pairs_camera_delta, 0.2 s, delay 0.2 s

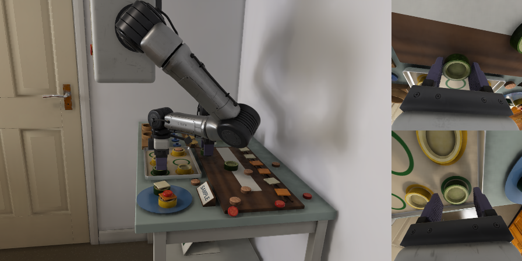R -131 121 1126, -4 96 29, 15 29 -94, 65. L 47 82 1263, -4 96 29, 16 29 -94, 54. Base. Camera 495, 4 -96 -29

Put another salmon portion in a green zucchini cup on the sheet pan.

R: position x=+66 y=-17 z=-43 grip=-3 | L: position x=-49 y=-23 z=-24 grip=-1 | base forward=+0 left=+0 turn_left=+0.0
